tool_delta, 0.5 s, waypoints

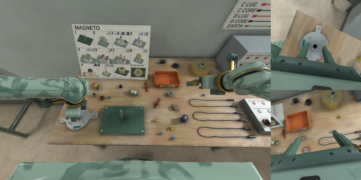R 303 391 306, 1 82 57, 100 0 -1, 110. L -286 486 200, -40 91 -6, -17 -1 99, 46. Base. Head 0 55. Camera 539, 0 82 57, 100 0 0

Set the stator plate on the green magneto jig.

R500500500 L487499527500500500500
